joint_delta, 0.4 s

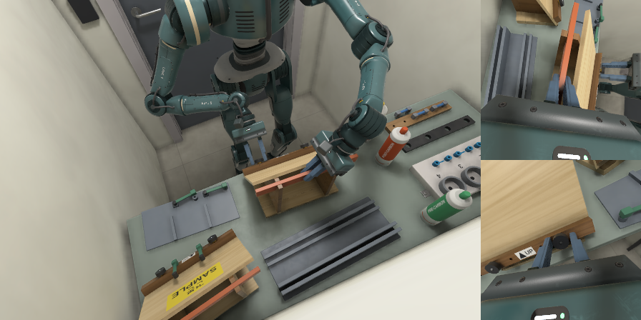R joints 4 37 -51 128 -23 -74 79, 408 -159 72, 82 -5 -57, -17 -97 -17, 35. L joints 76 3 -70 48 -85 72 -54, 578 -84 194, -4 -58 -81, -100 6 1, 9. Torso joints 483. Base. Camera 839 -321 842, -51 12 -86, 38 92 -10

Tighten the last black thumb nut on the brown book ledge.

R630556352496526452117500 L499499500498500499499491 T501 B500500500
